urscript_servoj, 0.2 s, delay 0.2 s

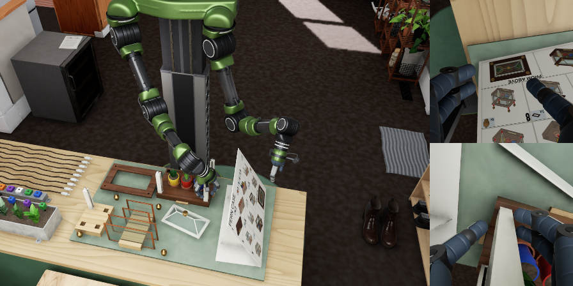R joints -42 41 49 39 -76 105, 516 264 921, 0 2 -100, 37 -93 -2, 31, tips 0 -25 146, 12 23 146, -12 24 146. L joints 51 18 107 37 -103 131, 435 559 1039, 0 0 -100, 97 -24 0, 59, tips 0 39 145, 12 -38 147, -12 -38 147. Torso joints 690. Base. Camera 1598 513 2301, -71 -14 -69, -21 98 1
servoj([-0.7317, 0.7213, 0.8482, 0.6837, -1.3298, 1.8358]) # right
rq_move(192) # right
set_thumb([0.000, -0.025, 0.146]) # right
set_index([0.012, 0.023, 0.146]) # right
set_middle([-0.012, 0.024, 0.146]) # right
servoj([0.8926, 0.3185, 1.8752, 0.6417, -1.7967, 2.2817]) # left
rq_move(135) # left
set_thumb([0.000, 0.039, 0.145]) # left
set_index([0.012, -0.038, 0.147]) # left
set_middle([-0.012, -0.038, 0.147]) # left
set_torso([0.690])
set_base([0.000, 0.000, 0.0000])

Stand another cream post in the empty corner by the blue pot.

servoj([-0.7287, 0.7104, 0.8460, 0.6843, -1.3258, 1.8289]) # right
rq_move(193) # right
set_middle([-0.012, 0.023, 0.146]) # right
servoj([0.8918, 0.3205, 1.8728, 0.6411, -1.7967, 2.2823]) # left
rq_move(134) # left
set_thumb([0.000, 0.038, 0.145]) # left
set_index([0.012, -0.037, 0.147]) # left
set_base([0.000, 0.000, -0.0001])
